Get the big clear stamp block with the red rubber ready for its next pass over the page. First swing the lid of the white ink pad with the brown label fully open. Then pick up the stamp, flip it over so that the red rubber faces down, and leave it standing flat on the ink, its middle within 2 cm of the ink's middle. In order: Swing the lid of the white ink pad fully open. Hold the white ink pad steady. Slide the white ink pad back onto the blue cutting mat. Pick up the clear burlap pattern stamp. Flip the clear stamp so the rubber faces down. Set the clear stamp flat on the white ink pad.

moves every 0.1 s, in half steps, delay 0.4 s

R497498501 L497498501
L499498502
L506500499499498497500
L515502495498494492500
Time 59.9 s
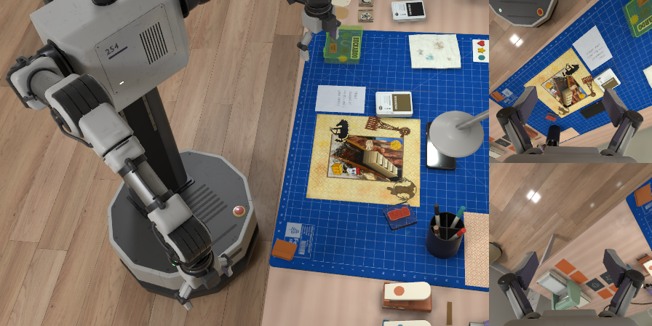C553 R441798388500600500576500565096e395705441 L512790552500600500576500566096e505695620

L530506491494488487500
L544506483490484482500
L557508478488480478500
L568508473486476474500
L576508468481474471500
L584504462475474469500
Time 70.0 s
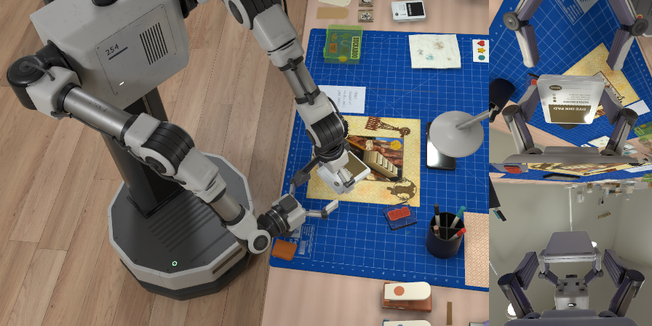C553 R507825464581500558442500581096e422761456 L515821469511599508441500581090e476709509

R496496502
L499498502
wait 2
L488496497501500498500
L476494489
L463494480
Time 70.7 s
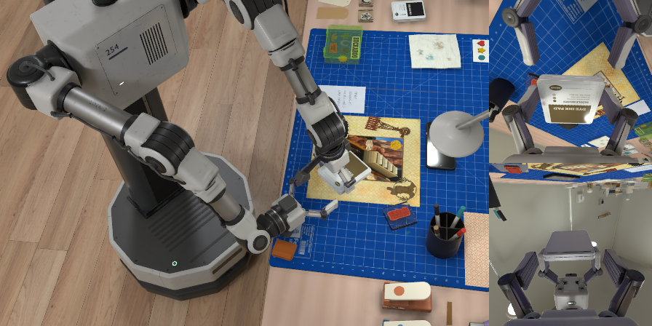C553 R507825464581500558442500581096e422761456 L516821469511599508441500581090e476710509

L459494476
L462496478
L469498482500500500500
L480500490
hold
hold
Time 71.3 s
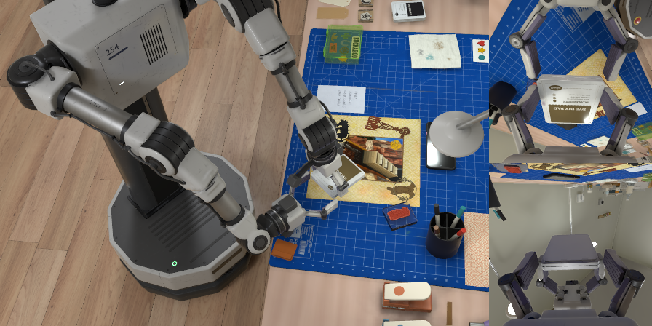C553 R507825464581500558442500581096e422761456 L510820466512599509441500581090e471710507

R496498502500500500482
hold
hold
R498496503
hold
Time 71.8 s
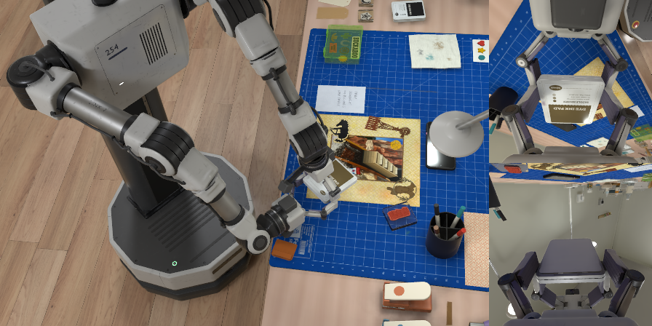C553 R507825464581500558442500581096e422761456 L506820463512599509441500581090e467710505

hold
L500494500
L500488500
L500484500
L499480502
L501472503
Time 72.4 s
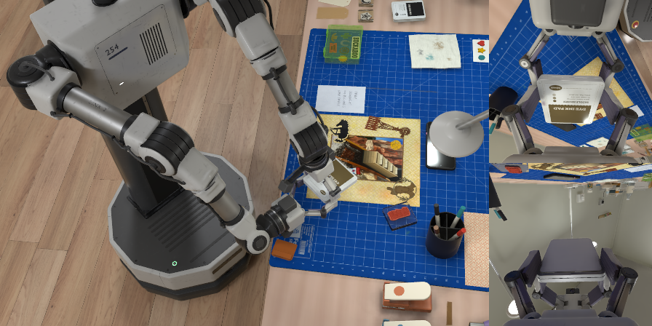C553 R507825464582500558442500582088e422761456 L506820464512599509441500581090e467710505

L504464505502500497508
L511452509
L519444515
L530438524
L541438532
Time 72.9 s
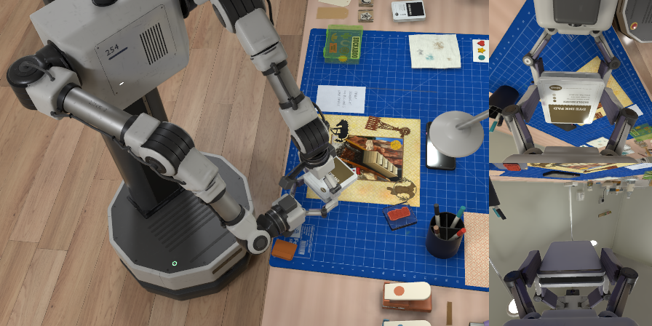C553 R507824464582498558442500582089e422761456 L506817464511599508441500581090e467708506

L553444539
L559456545
L566472550
L569486552
L569502552501500498500
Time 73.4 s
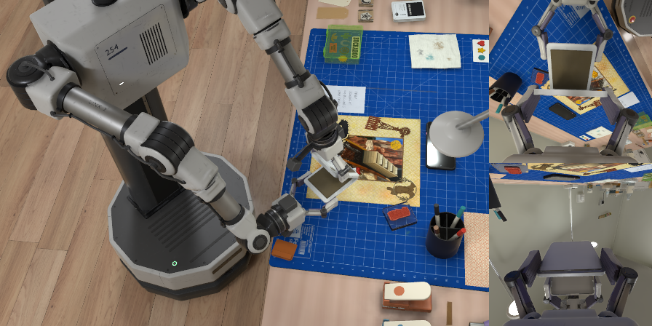C553 R507824464582500558442499582088e422760456 L513804468512599509441500581090e469700511

L566516550
L560530546
L554540542
L545548534
L535550527
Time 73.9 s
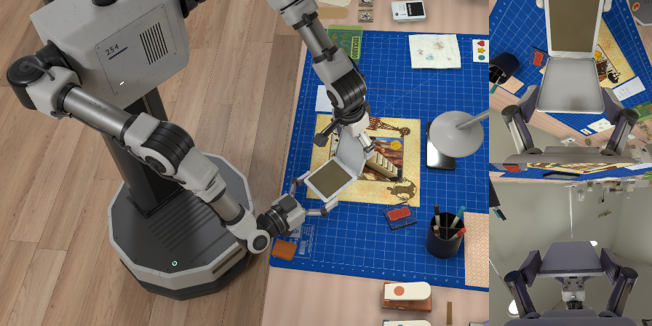C553 R507824464582499558442499582088e422761456 L529801480512599508441500581090e481696522

L524552518
L516550513
L509544508
R489498495501498498500 L506536506
L502522504
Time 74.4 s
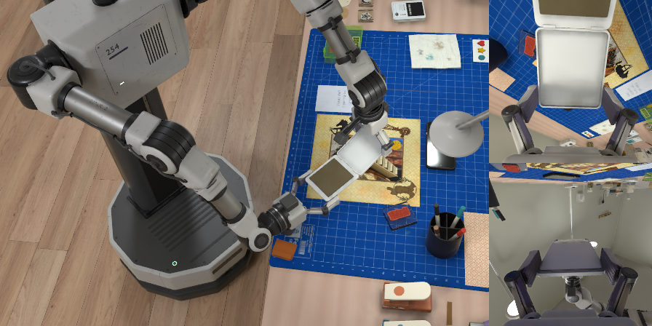C553 R508824465582500558442500582088e422761457 L540812488511599509441499581090e494703527

hold
hold
hold
L499500502499500497510
hold
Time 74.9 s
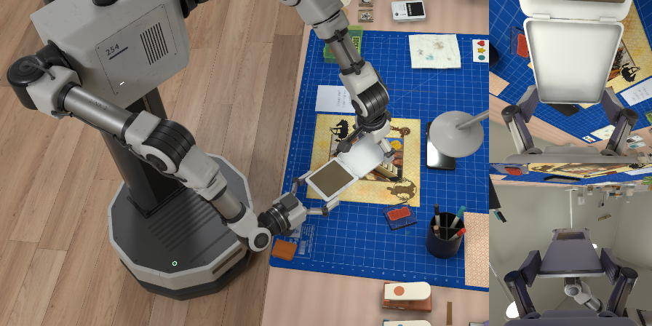C553 R508825465582502558442500582088e422760457 L542821489512599509441500581090e498710525

L497500501
R497496501 L497498501500500500500
L489498495
L475498486
L453498470
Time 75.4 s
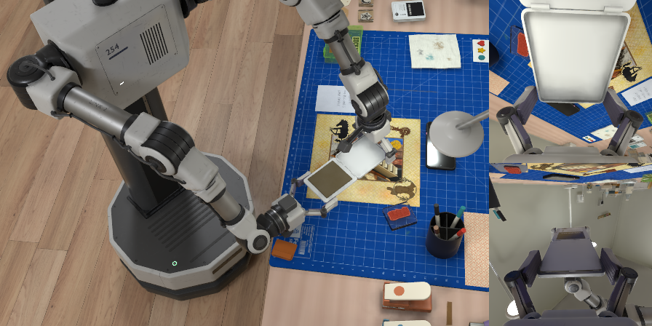C553 R507825464581500558442500581088e422761456 L542821489512599509441500581096e498710526

L429498452
L412498438499500502500
L405500434
L414500442
L435500458
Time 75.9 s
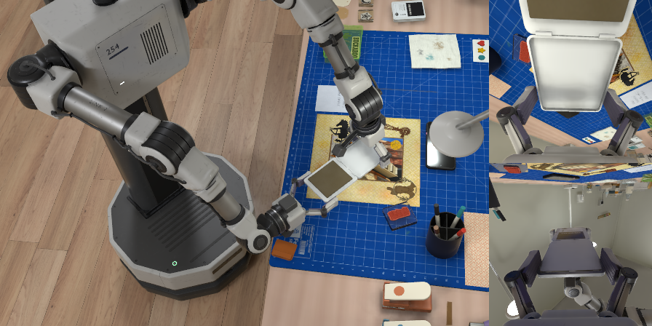C553 R507825464581500558442500581088e422761456 L537822486512599509441500581096e495710523

L461498475
L483498489
hold
hold
hold
